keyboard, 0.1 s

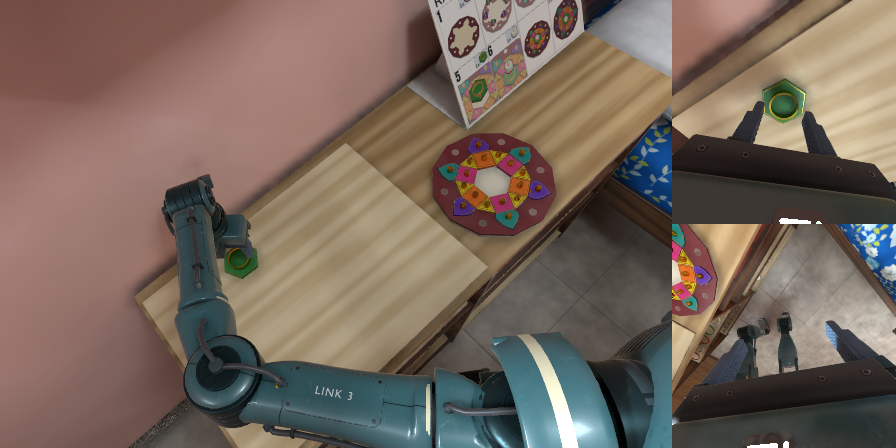R 527 615 356, 0 100 0, 100 0 5, 110. L -292 786 337, 1 100 1, 100 -1 -3, 54. Base. Camera 1668, -10 89 44, 99 11 0

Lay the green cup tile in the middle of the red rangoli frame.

L> f4
